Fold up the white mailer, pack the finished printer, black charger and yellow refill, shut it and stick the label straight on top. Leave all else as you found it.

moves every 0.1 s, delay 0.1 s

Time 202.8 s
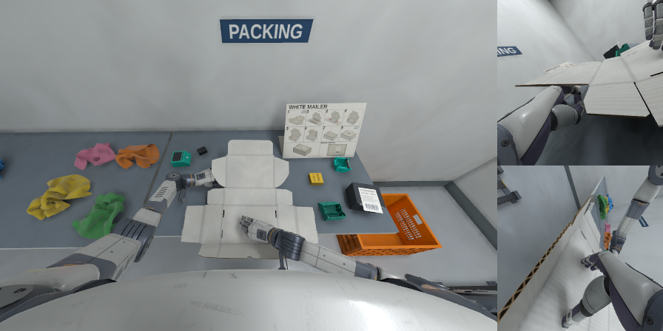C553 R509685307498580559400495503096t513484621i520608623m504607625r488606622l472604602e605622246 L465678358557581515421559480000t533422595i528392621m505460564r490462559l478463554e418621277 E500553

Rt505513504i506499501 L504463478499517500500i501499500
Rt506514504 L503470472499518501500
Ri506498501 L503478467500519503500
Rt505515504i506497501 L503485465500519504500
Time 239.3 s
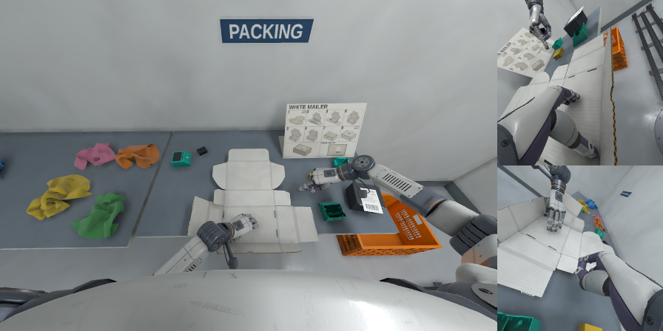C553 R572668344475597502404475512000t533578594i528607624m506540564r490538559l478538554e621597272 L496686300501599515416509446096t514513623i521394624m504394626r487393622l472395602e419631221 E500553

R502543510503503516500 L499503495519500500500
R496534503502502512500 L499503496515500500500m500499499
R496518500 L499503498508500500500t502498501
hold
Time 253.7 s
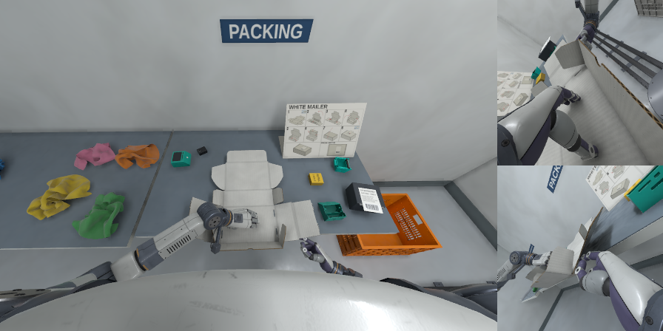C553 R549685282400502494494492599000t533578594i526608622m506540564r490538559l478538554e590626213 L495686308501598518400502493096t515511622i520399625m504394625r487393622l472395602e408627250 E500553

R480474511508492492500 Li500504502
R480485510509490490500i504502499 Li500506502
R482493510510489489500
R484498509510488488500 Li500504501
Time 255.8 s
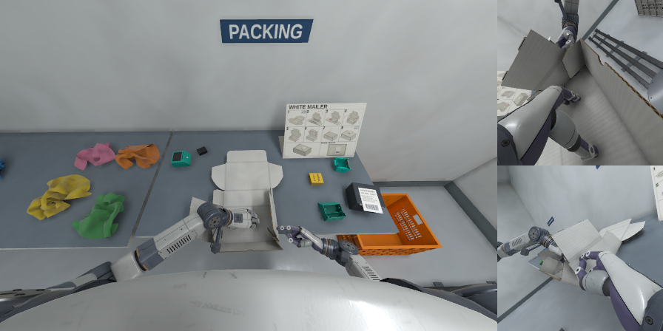C553 R537679288409531472464473589000t533578594i529610621m506540564r490538559l478538554e597624217 L495686308501598518400502493096t516511622i521400626m504394625r487393622l472395602e408627249 E500553

Li501502500
Li501501500
Li501502501
Li501503501
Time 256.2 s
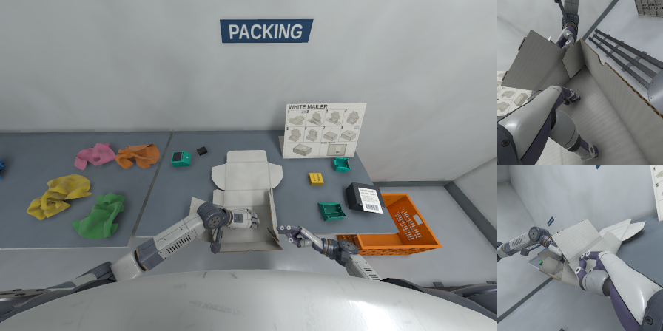C553 R537679288409531472464473589000t533578594i529610621m506540564r490538559l478538554e598624218 L495686308501598518400502493096t516511622i521399625m504394625r487393622l472395602e408627249 E500553

hold
hold
Li501504501
hold
Ri499501500
Li500504501
Li500505501
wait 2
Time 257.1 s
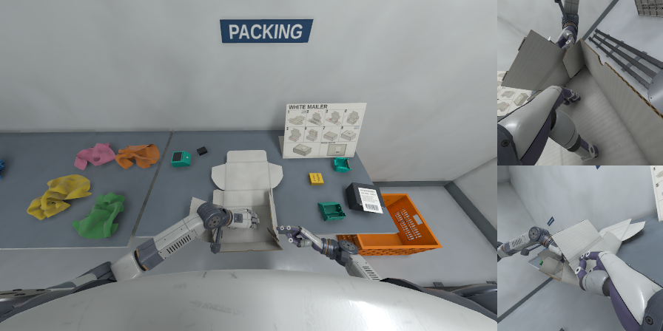C553 R537679288409531472463473589000t533578594i529610622m506540564r490538559l478538554e597624218 L495686308501598518400502493096t516511622i521399625m504394625r487393622l472395602e408627249 E500553

Li500506502
Ri500501500 Li501507502
Li501506501
Li501505501
Ri500502499 Li501504501
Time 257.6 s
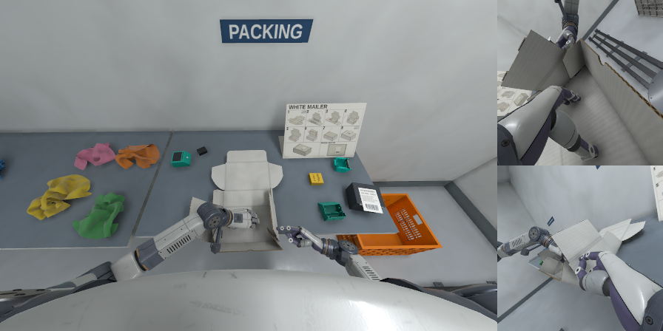C553 R537679288409531472463473589000t533578594i529610622m506540564r490538559l478538554e597624218 L495686308501598518400503493096t516511622i521400626m504394625r487393622l472395602e408627249 E500553

Li501505501
Ri500503499 Li501504501
Ri499502499
Li500505501
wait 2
Li500506502
Li501507502
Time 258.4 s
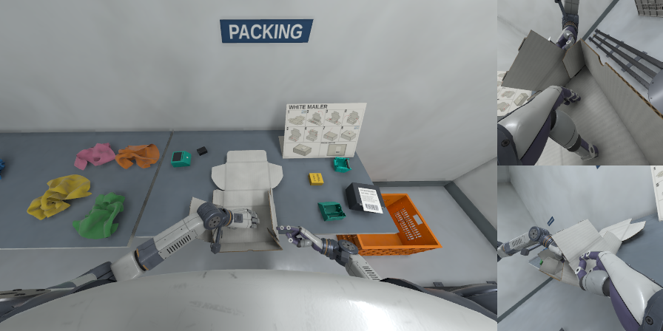C553 R537679288409531472463473589000t533578594i529611621m506540564r490538559l478538554e597624218 L495686308501598518400502493096t516511622i521400626m504394625r487393622l472395602e408627249 E500553

Ri499500500 Li501506501
Li501505501
Li501504501
hold
Ri500499500
hold
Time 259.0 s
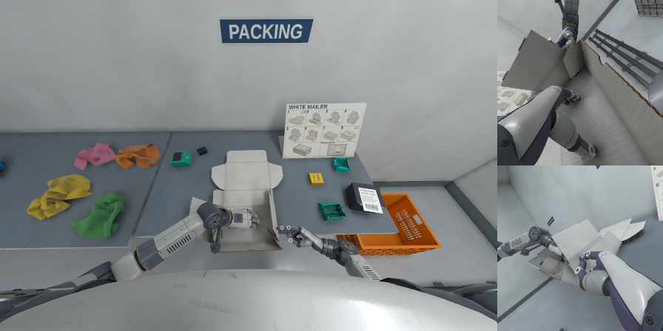C553 R537679288409531472463473589000t533578594i529610621m506540564r490538559l478538554e598624218 L495686308501598518400502493096t516511622i521400626m504394625r487393622l472395602e408627249 E500553

hold
Li501504501
R502501500500499499500
R515499500503496495500 Li501503501
R530498500506492491500 Li500503500
R539501497509490488500i499498501 Li500502500
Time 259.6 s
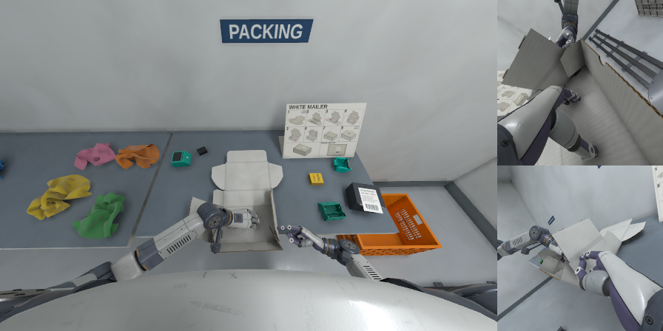C553 R542679288412536470459472587000t533578594i529611621m506540564r490538559l478538554e602622219 L495686308501598518400502493096t516511622i521400626m504394625r487393622l472395602e408627249 E500553

R539503493510490487500
R534505488510490487500e523483500
R528504485511490487500i501500500e522482497
R520497484510490486500 Li501504501
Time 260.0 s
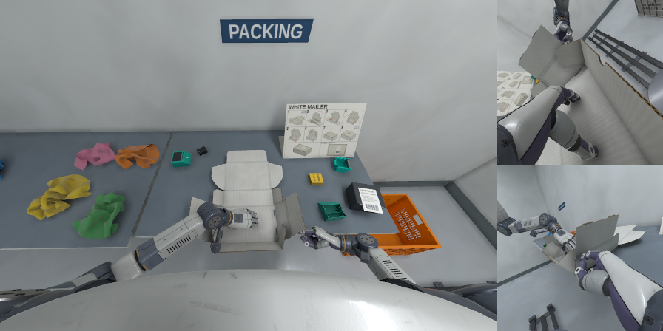C553 R557681284425556465442469575000t533578594i528609621m506540564r490538559l478538554e611615219 L495686308501598518400502493096t516511622i521399625m504394625r487393622l472395602e408627249 E500553

R513488485509490486500
R509480487509489486500i500501500 Li501505502
R508475490509489487500 Li500506502
R505472496510490487500 Li500507502
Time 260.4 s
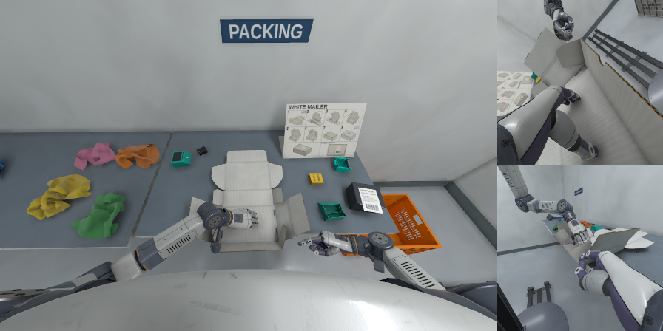C553 R564675278444575465425473561000t533578594i529610621m506540564r490538559l478538554e621603215 L495686308501598518400502493096t516511622i521400626m504394625r487393622l472395602e408627249 E500553

R502471501511490488500 Li500505501
R499469507511490488500
R496467511511489489500 Li501503501
R493465515511489490500
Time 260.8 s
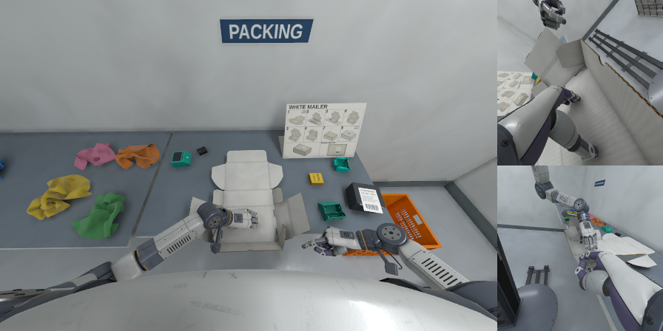C553 R565663279464589471413479545000t533578594i529610621m506540564r490538559l478538554e630592216 L495686308501598518400502493096t516511622i521400626m504394625r487393622l472395602e408627249 E500553

R491468517511491492500 Li501503501
R494480512507495495500 Li501502500
R498492505 Li501501500
Li501499499
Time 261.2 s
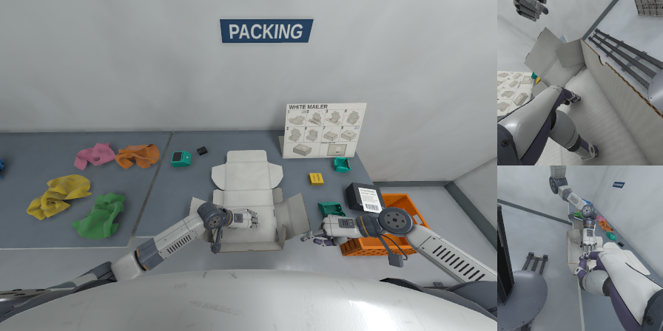C553 R563653284476595479407483533000t533578594i529610621m506540564r490538559l478538554e633587221 L495686307501598518400502493096t516511622i521401626m504394625r487393622l472395602e408627249 E500553

Li501497499
Li501496499
Li501495498
Li501494498
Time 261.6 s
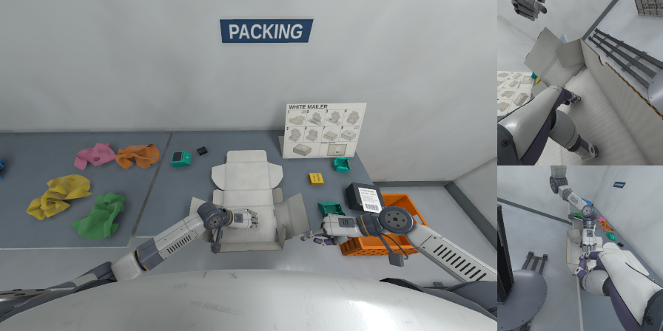C553 R563653284475595479407483533000t533578594i529610621m506540564r490538559l478538554e633587221 L495686308501598518400502493096t516510622i521399626m504394625r487393622l472395602e408627249 E500553

Rt500499501 Li501494498
Rt499486515i498499501m500498510r500499503l500500501 Li501493498
Rt495459529i495497502m499508537r500498525l501496512 Li501493497
Rt489432530i493495503m499536557r498523556l500504538 Li500495498
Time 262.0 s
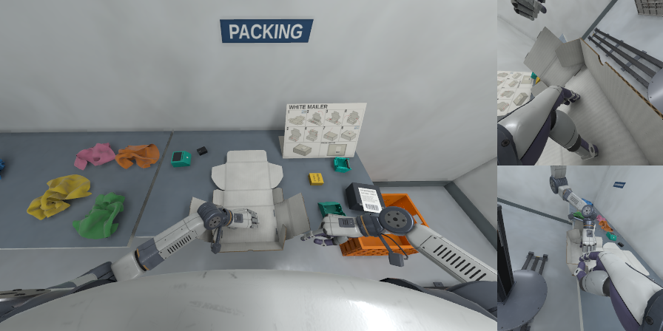C553 R563653284475595479407483533000t532565609i527609622m507538577r490535565l479536557e633587221 L495686308500598518400501493096t516510622i522394624m504393625r487393622l472395602e408627249 E500553

Rt486427516i494496502m497559549r497558559l496535552
Rt487449502i497498501m497552525r498570536l490567536 Li499501501
Rt492471495m501536505l493560512
Rm501517500r500520499l500533496 Li500503501
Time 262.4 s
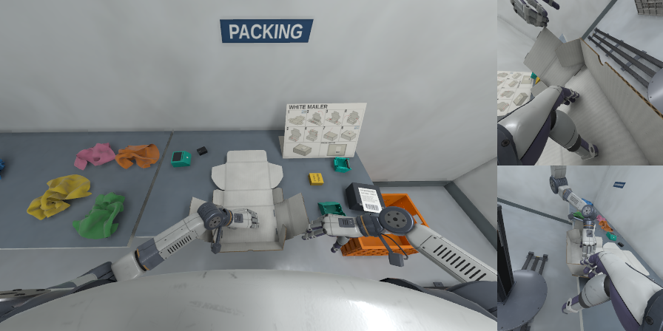C553 R563653284475595479407483533093t517494625i521605624m503598626r488600623l471592608e633587221 L495686308500598518400501493096t516510622i521393624m504393625r487393622l472395602e408627249 E500553

Rr500507499l501512495
hold
Rl502505498
hold
hold
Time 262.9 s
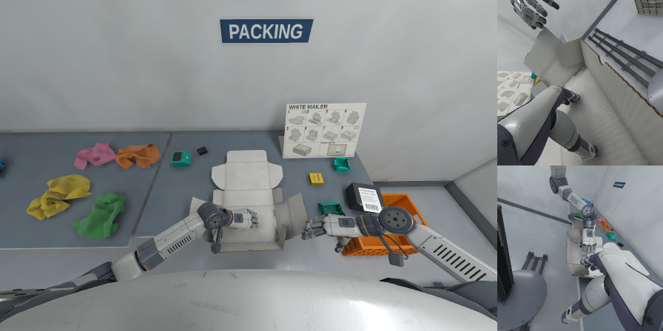C553 R563653284475595479407483533096t515488623i521606624m504606626r488607622l472603603e633587221 L495686308500598518400501493096t516510622i521396625m504394625r487393622l472395602e408627249 E500553

hold
Li500497499
hold
hold
hold
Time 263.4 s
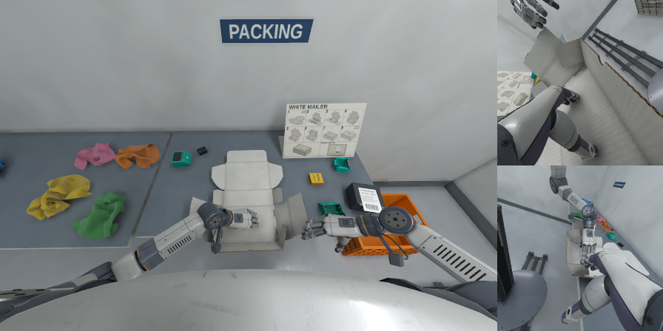C553 R563653284475595479407483533096t515488623i521606624m504606626r488607622l472603603e633587221 L495686308500598518400501493096t516510622i521393624m504394625r487393622l472395602e408627249 E500553

Li500501500
hold
hold
hold
hold
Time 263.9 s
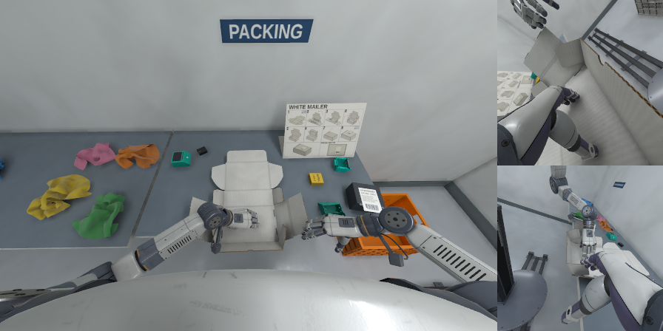C553 R563653284475595479407483533096t515488623i521606624m504606626r488607622l472603603e633587221 L495686308500598518400501493096t516510622i521394624m504394625r487393622l472395602e408627249 E500553

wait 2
R491497513501497499500t500512501i500494501m500493499r500493500l500494503
R483493524502494497500t500517501i500488501m500488499r500488500l500490505
R479491533503493495500i500486501m500489500r500489500l500490505
R477491536503493495500t499512500i500488500m500487500r500489500l500488503
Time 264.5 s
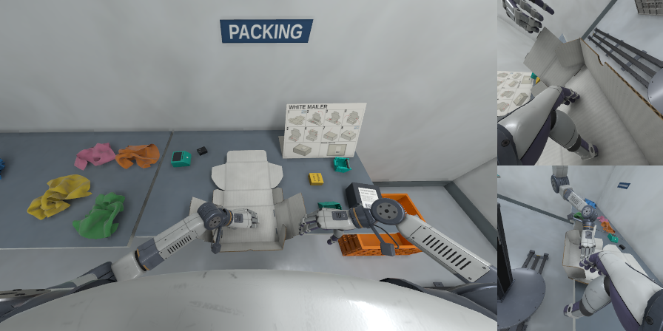C553 R556650294482596481404487525075t516504624i521592626m504595625r488595622l472593608e632593230 L495686307500598518400501493096t516510622i521394624m504394625r487393622l472395602e408627249 E500553

R476493537502493496500t499513500i500488500m500488500r500489500l500489502
R477494538502493496500t500507500i500489500m500488500r500489500l500494501
R479496539502493496500t500506500i500490500m500489500r500489500l500496500
R481498540501493496500t500503500i500495500m500495500r500495500l500496500
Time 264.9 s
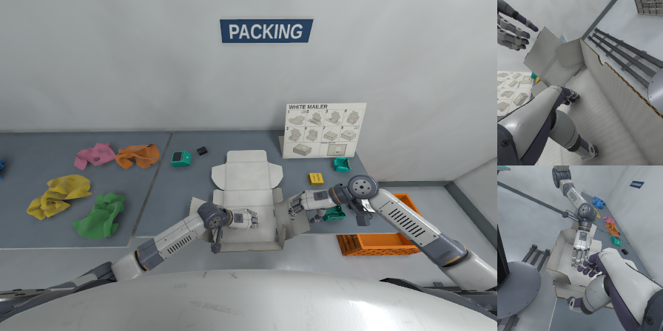C553 R548648307489598482402491516053t515513624i521580626m504582625r488583622l473584610e623605249 L495686308500598518400501493096t516510622i521394624m504394625r487393622l472395602e408627249 E500553

R483499541500494496500t500499500i500500499m500499500r500495500
R485500542500494496500t500504500i500498500m500499500
R488504543498494496500t500502500i500499500m500498500
R489509543495495497500t500504500i500497500m500499500
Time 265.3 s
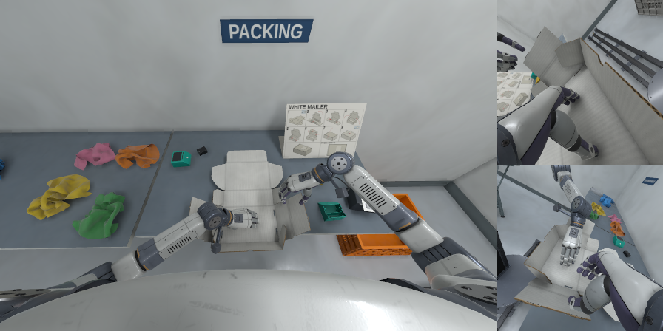C553 R542648324496598479400497506047t515516624i521578625m504579625r488578622l472580610e612610268 L495686308500598518400501493096t516510622i521394624m504394625r487393622l472395602e408627249 E500553

R491515542492495498500t500499500i500499500
R492519539490495498500t500499500m500499500
R494523538488495499500t500499500
R495525536487496500500
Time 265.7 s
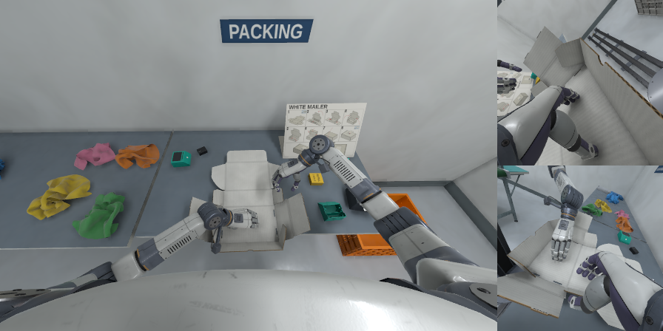C553 R538655340500594465400500499046t515516624i521577625m504578625r488578622l472580610e596610287 L495686308500598518400501493096t516510622i521394624m504394625r487393622l472395602e408627249 E500553

R497524531488497500500
R498522526489498499500
R499515516493499499500
R500507507
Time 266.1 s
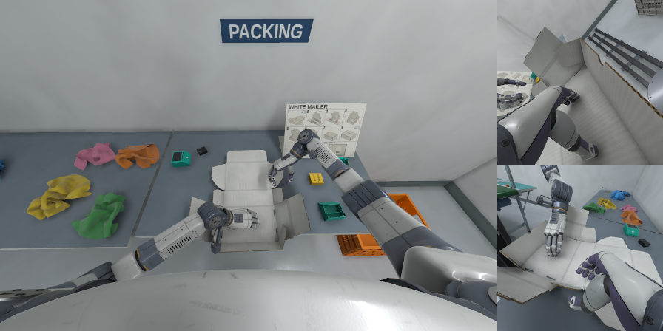C553 R537664350502587451400500495046t515516624i521577625m504577625r488578622l472580610e579604302 L495686307500598518400501493096t516510622i521394624m504393625r487393622l472395602e408627249 E500553

hold
hold
hold
hold
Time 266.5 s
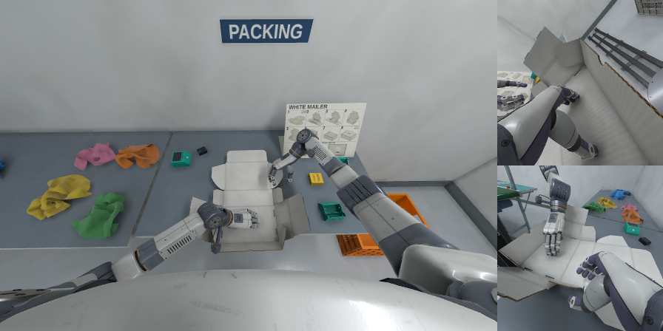C553 R537664350502587451400500496046t515516624i521577625m504577625r488578622l472580610e578604302 L495686308500598518400501493096t516510622i521394624m504394625r487393622l472395602e408627249 E500553

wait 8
Lm501501500
hold
hold
Li500501501
L499507499
hold
hold
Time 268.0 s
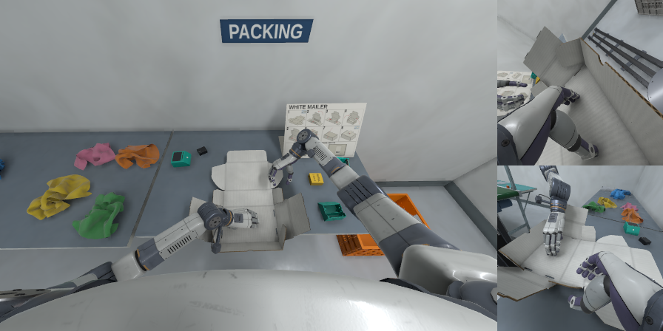C553 R537664350502587451400500496046t515516624i521577625m504577625r488578622l472580610e578604302 L495686308500598518400501493096t516510622i521394624m504394625r487393622l472395602e408627249 E500553

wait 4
Lm500501501
hold
Li501500500
R500502500t500505500i500495500m500495500r500495500l500497500
R498511495
R497521490499500500500i500495500m500495500r500495500l500496500
R495524488t500504500i500495500m500495500r500494500l500497500
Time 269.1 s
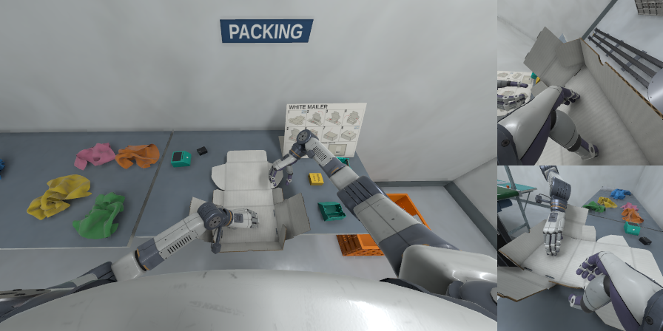C553 R537666348502587451400500495038t515520624i521573625m504573625r488574622l472577610e578606301 L495686308500598518400501493096t516510622i522394624m504394625r487393622l472395602e408627249 E500553

R495521489t500504500i500495500m500495500r500494500l500496500
R495513494t500504500i500495500m500495500r500494500l500496500 Li500500499
R495506498t500504500i500495500m500495500r500494500l500496500
R495501501t500504500i500495500m500495500r500494500l500496500
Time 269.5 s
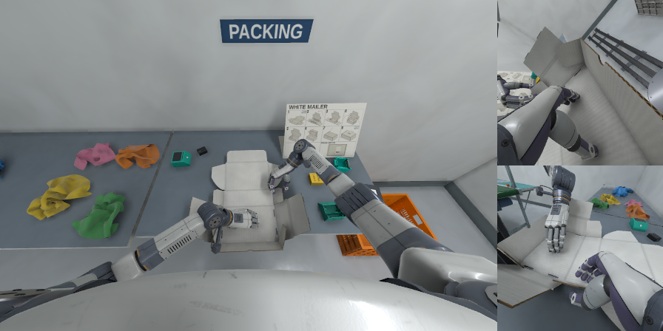C553 R535674344502587451400500496027t515524624i521566625m504566625r488566622l472572610e577608299 L495686308500598518400501493096t516510622i522395624m504394625r487393622l472395602e408627249 E500553

R495501501t500504500i500495500m500495500r500494500l500495500 Li499501501
R494501501t500505500i500495500m500495500r500494500l500495500 Li499502502
R494500501t500505500i500495500m500495500r500494500l500494500 Li500501501
R494500501t500505500i500495500m500495500r500494500l500494500 Li500499500
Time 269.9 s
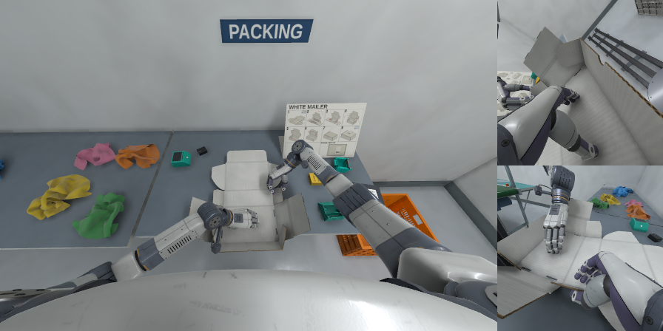C553 R532674344502587451400500495016t515529625i521560625m504560625r488559622l472566610e575608299 L495686308500598518400502493096t516510622i521396625m504394625r487393622l472395602e408627249 E500553

R495500500t500505500i500495500m500495500r500494500l500494500
R495501500t500505500i500495500m500495500r500494500l500494500
R496501501t500505500i500494500m500495500l501494500
Ri500495500m500495500l501494500
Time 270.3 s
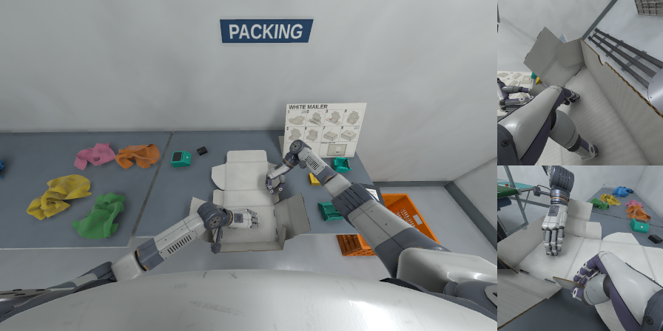C553 R530674344502587451400500495005t515534625i521554626m504554625r488552622l472558610e575609299 L495686308500598518400502493096t516510622i521394624m504394625r487393622l472395602e408627249 E500553

Rt500510497i500495498m500498499r500497499l500493500
Rt502520492i499491495m500497497r500496498
R500500500501500500500t503530486i499487493m500495496r501494497
R500498497507500500500t503527487i499487493m500494496
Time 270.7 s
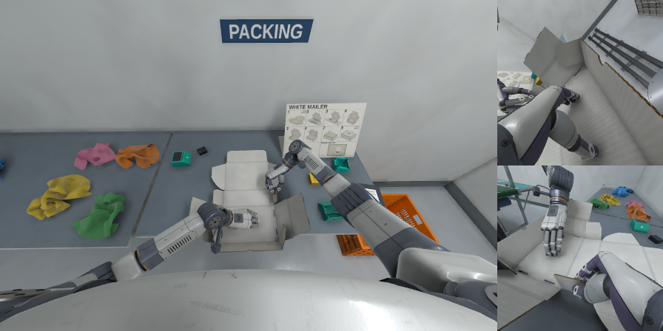C553 R530674344502587451400500495000t515538624i521551625m504552624r487552622l472552610e575609299 L495686308500598518400502493096t516510622i521394624m504394625r487393622l472395602e408627249 E500553

R501495492513500500500t503527488i498485493m500492497l501498500
R502493488517500501500t503526488
R501494486517500501500 Lm500501500
R501495486517501501500 Lm500501500
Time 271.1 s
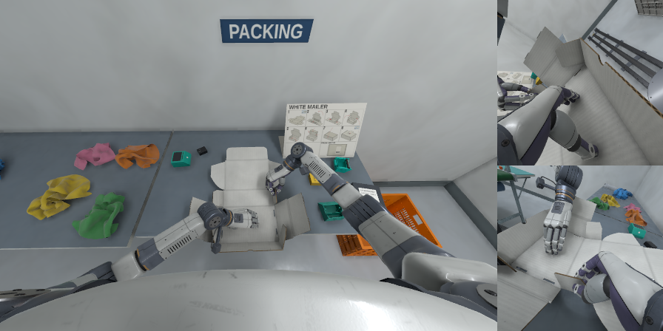C553 R530672341502595469400500495000t516539624i523551625m503552625r488552622l473550610e588615287 L495686308500598518400501493096t516510622i521394624m504394625r487393622l472395602e408627249 E500553

R501496486517501501500 Lm501500500
R501498486518500501500 Lm500501500
R501499486517500500500 Li500501500m500500501
R501500485517500500500
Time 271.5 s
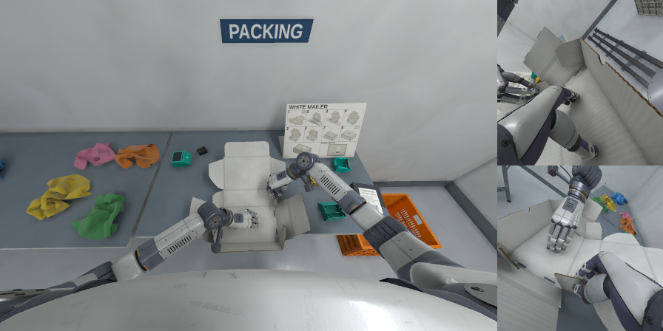C553 R530671336500600494400500495000t516539624i523551625m503552625r488552622l473550610e598618274 L495686308500598518400501493096t516510622i521394624m504394625r487393622l472395602e408627249 E500553

R501501485516500501500
R500501490511500501500e514499481
hold
Lm500500499
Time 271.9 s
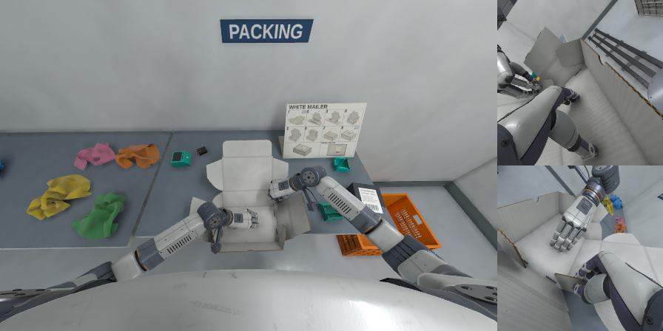C553 R531670332499599514400500495000t516539624i523551625m503551625r488551622l473550610e604618266 L495686308500598518400502493096t516510622i521395624m504394626r487393622l472395602e408627249 E500553

Ri497484492m502493496
hold
hold
R501501501i501485493m500493496 Li500501501m499501501
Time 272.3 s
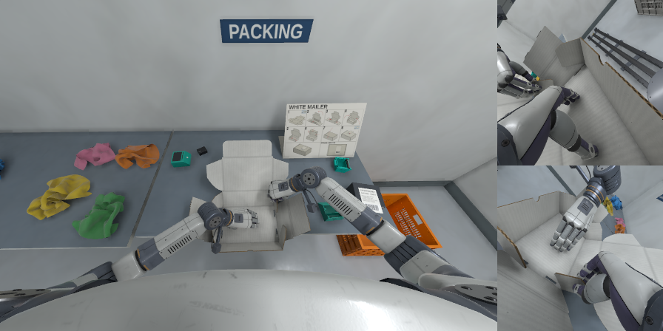C553 R530670331499599513400500495000t515539624i517551624m505551624r488551622l473550610e604618266 L495686308500598518400501493096t516510622i521394624m504393624r487393622l472395602e408627249 E500553

hold
Li500501500
hold
Li500499500
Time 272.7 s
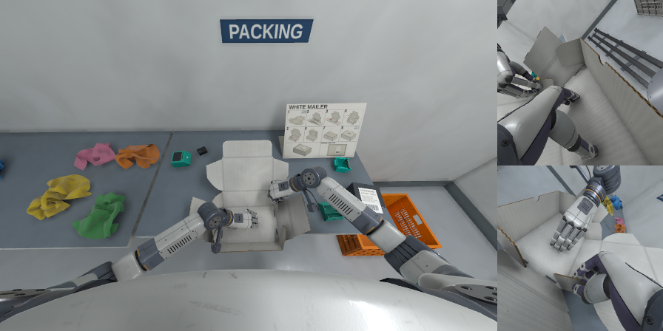C553 R531670332499599513400500495000t516538624i527549624m505551624r488551622l473550610e604617266 L495686308500598518400501493096t516510622i521395624m504394625r487393622l472395602e408627249 E500553

Ri492485492m500494497 Li500501501
hold
Li501500500
Lm500501501
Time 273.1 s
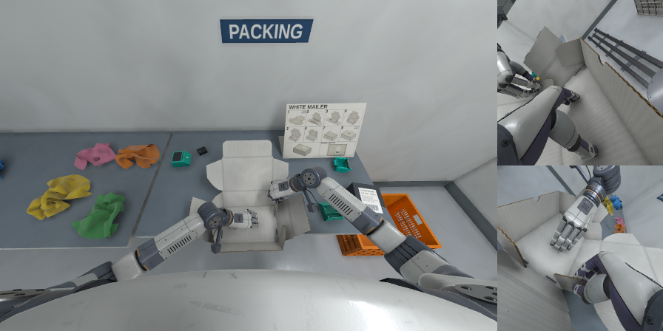C553 R531670332499599513400500495000t515538624i523550624m504551624r488551622l473550610e604618266 L495686308500598518400501493096t516510622i521395625m504394625r487393622l472395602e408627249 E500553

Li501499499
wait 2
Li500497499
Rt504528487i496484492r501494497
Li500496498
hold
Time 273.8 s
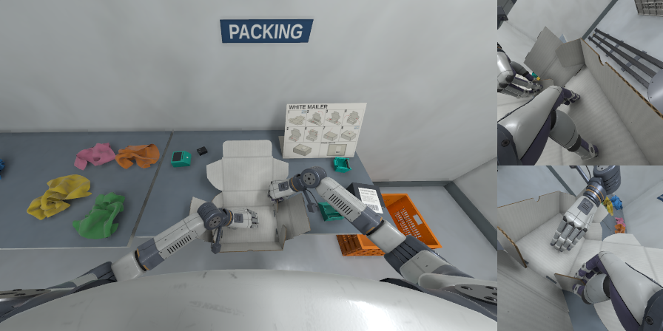C553 R531670332499599513400500495000t515538624i522550624m504551624r488551622l473550610e604618266 L495686308500598518400502493096t516510622i521395624m504394626r487393622l472395602e408627249 E500553

R500501501500501500500
Rt505527487i498485493
hold
Li500496499
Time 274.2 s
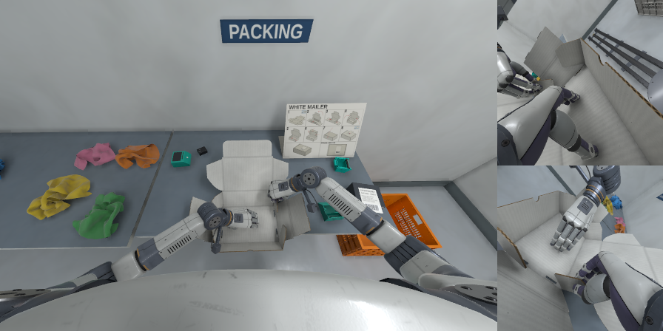C553 R531670332499599513400500495000t516538624i524550625m504551624r488551622l473550610e604618266 L495686308500598518400502493096t516510622i521396625m504394626r487393622l472395602e408627249 E500553

Ri496483491 Li500495498
Lm500500499
Li500499500
Ri499485493 Li500502501
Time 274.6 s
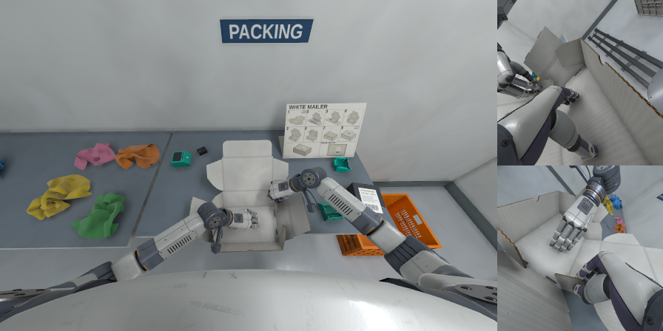C553 R531670331499599513400500495000t515538624i520550624m504551624r488551622l473550610e604618266 L495686308500598518400501493096t516510622i521391623m504393625r487393622l472395602e408627249 E500553

L499504499m500501500
R500502501i500486494 L498490499498498499500
R501502500 L497473497497496499500i500502501m500501501
R501503499 L496455494496494497500t499502501
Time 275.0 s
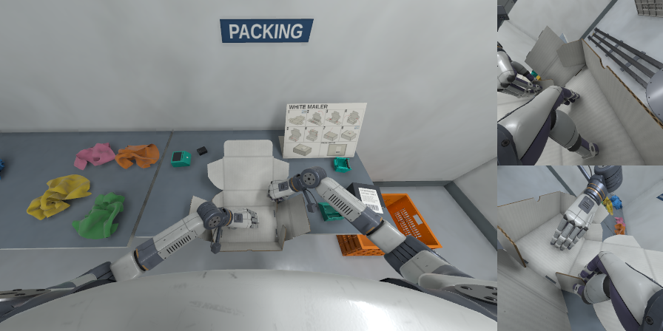C553 R531670331499599513400500495000t515539623i517551625m504551624r488551621l473550610e604618265 L494681306499599515400501490096t518508622i521394624m504394625r487393622l472395602e407626249 E500553

L494449488494493496500t498503500
R501503499 L490454481491492495500t497503500
L487463475489491493500
L483478471487490492500t499501500
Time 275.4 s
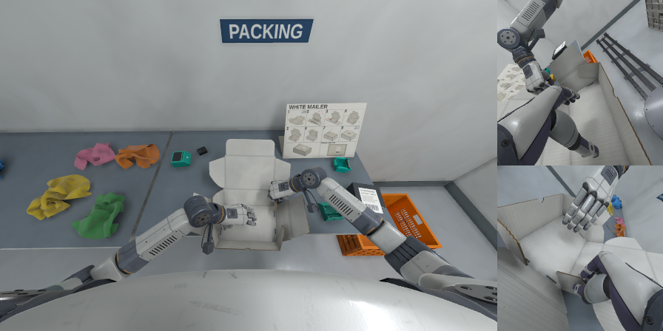C553 R531670331499599513400500495000t515540623i517552625m504551624r488550621l473550610e604618265 L490662299506600505403507479096t515512623i521394624m504394625r487393622l472395602e399623244 E500553

L481492468486489492500
L480500466486489492500
L479502466486489491500e474477463
L478502467487489491500
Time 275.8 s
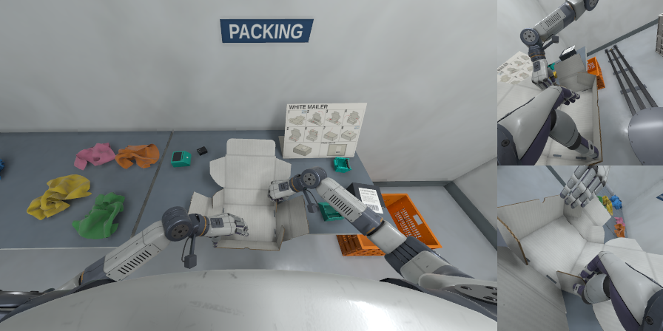C553 R531671331499599513400500495000t515540623i517552625m504551624r488550621l473550610e604618265 L483660284519597487409513462096t515512623i521394624m504394625r487393622l472395602e389615230 E500553

L477502468487489491500
Rt504525488i503484492r500496498 L477502471487489491500
L477503475488489490500
L476503480489488490500
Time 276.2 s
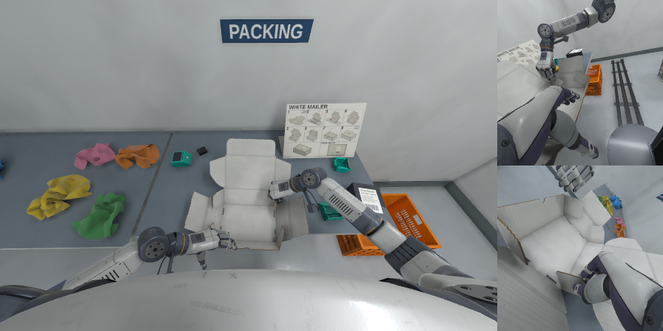C553 R531671331499599513400500495000t515539623i517552625m504551624r487550621l473550610e604618265 L474661271536590475418517445096t515512623i521394624m504394625r487393622l472395602e377600220 E500553

L476504486489487490500
L476507490490487490500e491478484
L476511493491487490500e502490475
L476515494491487490500
